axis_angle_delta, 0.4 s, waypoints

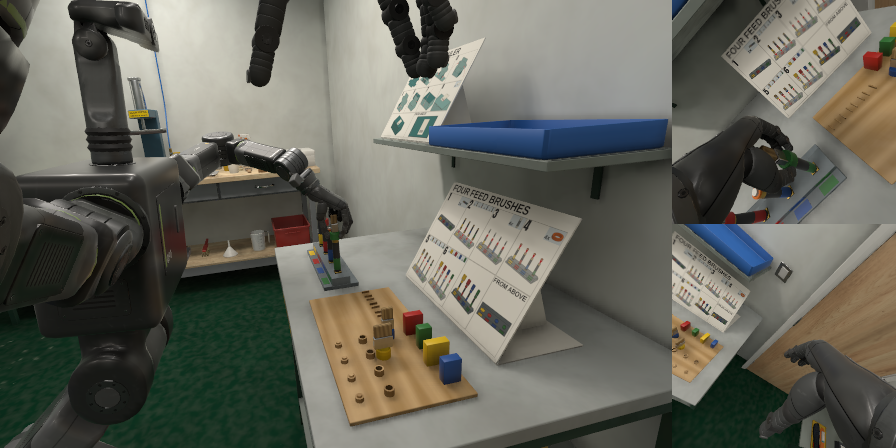R 324 -423 498, 1 0 -100, 100 -1 1, 96, tips 15 -12 123, 21 106 124, 4 106 125, -13 107 122, -28 104 102. L 443 262 150, -1 1 -100, -98 20 1, 21, tips 15 -29 124, 25 -64 126, 7 -65 125, -10 -42 56, -22 -42 51. Base. Camera 255 -701 462, 19 94 -28, 97 -22 -7

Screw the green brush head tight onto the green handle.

right position: 0.0 0.0 0.0; rotation: 0.30 0.95 -0.11 0.1
left position: 0.1 0.1 0.0; rotation: -0.02 0.00 -1.00 38.1; gripper: 0.6; thumb: 0.1 -1.9 -0.6; index: -0.2 1.1 -0.3; middle: 0.0 0.8 -0.3; ring: 0.0 0.0 0.0; little: 0.0 0.0 0.0
base: 0.0 0.0 0.0
